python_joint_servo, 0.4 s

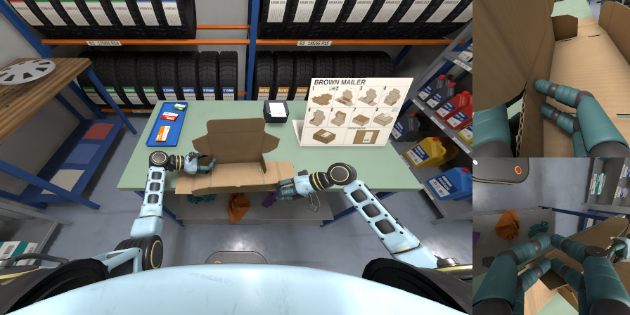R joints -10 42 -9 114 78 -76 -72, 357 -168 913, 3 68 -73, -3 74 68, 0, tips 18 -7 129, 19 6 129, -19 6 129, -19 -7 129. L joints 10 0 9 81 65 -85 -11, 496 92 908, 23 -89 -40, -96 -15 -22, 0, tips 19 -12 120, 19 -24 130, -19 -19 129, -19 -7 123. Torso joints 799. Base. Head 0 55. Camera 121 -1 1489, 58 0 -82, 0 -100 0
right.servo_j([-0.168, 0.739, -0.159, 1.997, 1.367, -1.322, -1.261])
right.gripper.move(0.000)
right.move_thumb(0.018, -0.007, 0.129)
right.move_index(0.019, 0.006, 0.129)
right.move_middle(-0.019, 0.006, 0.129)
right.move_ring(-0.019, -0.007, 0.129)
left.servo_j([0.173, 0.007, 0.154, 1.405, 1.136, -1.479, -0.195])
left.gripper.move(0.000)
left.move_thumb(0.019, -0.012, 0.120)
left.move_index(0.019, -0.024, 0.130)
left.move_middle(-0.019, -0.019, 0.129)
left.move_ring(-0.019, -0.007, 0.123)
torso.move(0.799)
base.move(0.000, 0.000, 0.000)
head.move(-0.002, 0.959)

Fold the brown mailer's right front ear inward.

right.servo_j([-0.276, 0.760, -0.082, 1.977, 1.430, -1.268, -1.480])
right.gripper.move(0.004)
right.move_thumb(0.018, -0.010, 0.131)
right.move_index(0.019, 0.010, 0.131)
right.move_middle(-0.019, 0.011, 0.131)
right.move_ring(-0.019, -0.010, 0.131)
left.servo_j([0.181, 0.011, 0.148, 1.377, 1.125, -1.481, -0.198])
left.move_thumb(0.019, -0.015, 0.118)
left.move_index(0.019, 0.003, 0.118)
left.move_middle(-0.019, 0.009, 0.115)
left.move_ring(-0.019, -0.025, 0.108)
torso.move(0.798)
